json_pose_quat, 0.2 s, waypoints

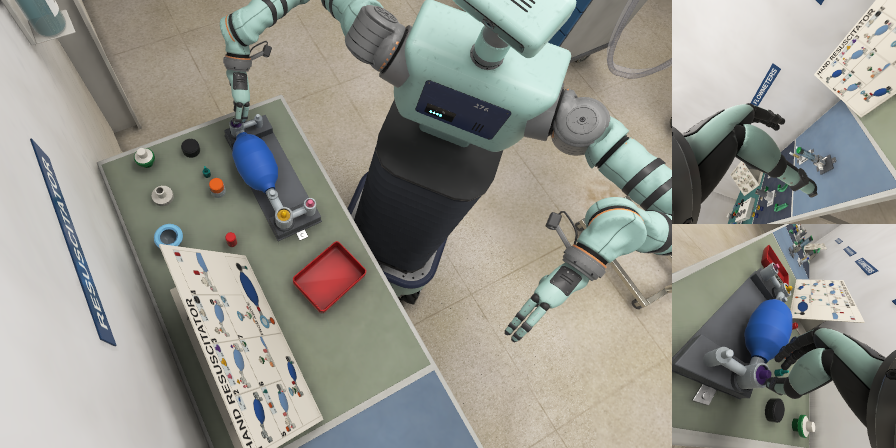R 213 -503 111, 21 -19 -96, 83 56 7, 22, tips 13 22 104, 20 58 105, 5 56 105. L 519 214 365, 42 -2 -91, -83 39 -39, 81, tips 13 10 103, 20 -89 104, 6 -89 105. Base. Camera 825 -78 1156, -39 -7 -92, -38 92 8
{"right": {"position": [0.213, -0.503, 0.111], "rotation": [0.137, 0.469, 0.872, -0.035], "gripper": 0.022, "thumb": [0.013, 0.022, 0.104], "index": [0.020, 0.058, 0.105], "middle": [0.005, 0.056, 0.105]}, "left": {"position": [0.519, 0.214, 0.365], "rotation": [0.172, -0.537, 0.816, -0.127], "gripper": 0.081, "thumb": [0.013, 0.010, 0.103], "index": [0.020, -0.089, 0.104], "middle": [0.006, -0.089, 0.105]}, "base": [0.000, 0.000, 0.000]}

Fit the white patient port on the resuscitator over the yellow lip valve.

{"right": {"position": [0.212, -0.503, 0.114], "rotation": [0.138, 0.468, 0.872, -0.035], "thumb": [0.013, 0.023, 0.104], "index": [0.020, 0.057, 0.105]}}
